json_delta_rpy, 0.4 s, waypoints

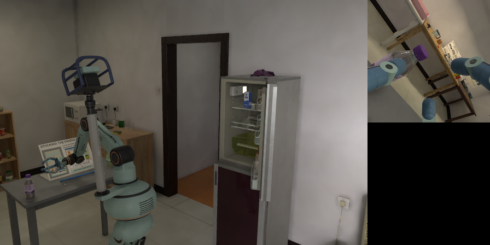R 520 264 994, 4 100 -6, 87 -1 50, 59, tips 0 -38 146, 32 18 146, -33 19 146. Base. Camera -1555 1153 1761, 64 -74 -21, -75 -66 0

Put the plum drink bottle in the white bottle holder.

{"arm": {"position": {"x": -0.6, "y": 7.6, "z": -3.2}, "grip": 0.34, "thumb": {"thumb_x": 0.0, "thumb_y": 5.0, "thumb_z": -1.0}, "index": {"index_x": -7.0, "index_y": -4.0, "index_z": -1.0}, "middle": {"middle_x": 6.0, "middle_y": -4.0, "middle_z": -1.0}}}
